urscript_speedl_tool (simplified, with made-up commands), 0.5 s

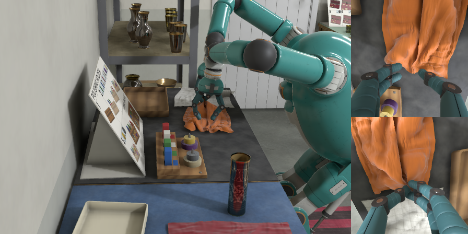R 122 601 1651, -15 99 1, -99 -15 5, 0, tips 0 -7 146, 12 6 148, -12 -2 144. L 120 602 1465, -12 99 -1, 99 12 1, 34, tips 0 27 145, 12 -24 147, -12 -24 146. Base. Camera 661, 1 38 92, 100 -1 0

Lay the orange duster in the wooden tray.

right: speedl(in_tool([0.000, 0.000, 0.000, 0.00, 0.00, 0.00]), a=5)
right: rq_move(255)
right: set_thumb([0.000, 0.000, 0.000])
right: set_index([0.000, 0.000, 0.000])
right: set_middle([0.000, 0.000, 0.000])
left: speedl(in_tool([-0.005, 0.013, 0.024, -0.11, 0.01, 0.05]), a=5)
left: rq_move(177)
left: set_thumb([0.000, 0.000, 0.000])
left: set_index([0.000, 0.000, 0.000])
left: set_middle([0.000, 0.000, 0.000])
set_base([0.000, 0.000, 0.000])
